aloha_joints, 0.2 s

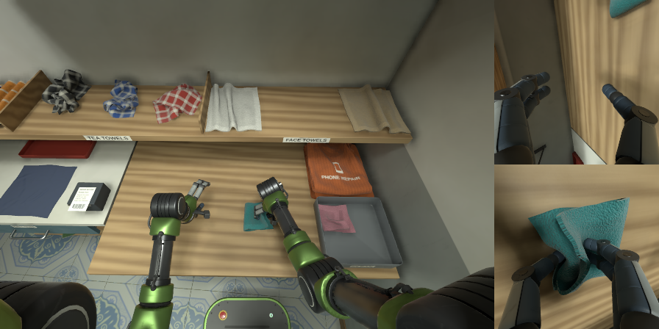R joints -19 11 69 -18 -87 -69, 500 -68 24, 0 35 -94, 0 94 35, 24, tips 0 -22 145, 12 19 147, -12 19 147. L joints -1 -13 118 5 -91 -19, 507 167 204, 76 -29 -58, -54 20 -81, 79, tips 0 48 146, 12 -47 147, -12 -48 147. Torso joints 773. Base. Head 0 54. Camera 105 0 968, 58 0 -81, 0 -100 0
[-0.014, -0.225, 2.056, 0.086, -1.590, -0.332, 0.62, 0.000, 0.048, 0.146, 0.012, -0.047, 0.147, -0.012, -0.048, 0.147, -0.324, 0.199, 1.198, -0.320, -1.513, -1.207, 0.19, 0.000, -0.022, 0.145, 0.012, 0.019, 0.147, -0.012, 0.019, 0.147, 0.773, 0.000, 0.000, 0.000, -0.001, 0.951]

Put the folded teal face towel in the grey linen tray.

[-0.013, -0.224, 2.055, 0.087, -1.591, -0.333, 0.63, 0.000, 0.049, 0.146, 0.012, -0.047, 0.146, -0.012, -0.048, 0.147, -0.308, 0.194, 1.198, -0.282, -1.490, -1.224, 0.05, 0.000, -0.019, 0.146, 0.012, 0.014, 0.147, -0.012, 0.014, 0.147, 0.772, 0.000, 0.000, 0.000, 0.000, 0.951]
